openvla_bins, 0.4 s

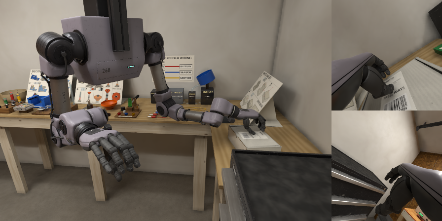R -96 140 483, 52 82 -24, 51 -53 -68, 73, tips 15 3 125, 24 90 126, 5 90 125, -15 91 121, -36 87 110. L 435 96 979, 49 81 31, -87 47 15, 27, tips 15 -28 124, 23 -70 126, 5 -70 125, -13 -70 122, -33 -71 109. Base. Camera 535, -2 -94 -35

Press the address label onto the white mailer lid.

128 128 128 128 128 128 192 128 128 128 128 128 128 128 128 128 128 128 128 128 128 128 101 120 124 127 121 147 87 128 129 128 128 128 128 128 128 128 128 128 128 128 128 128 128 128 128
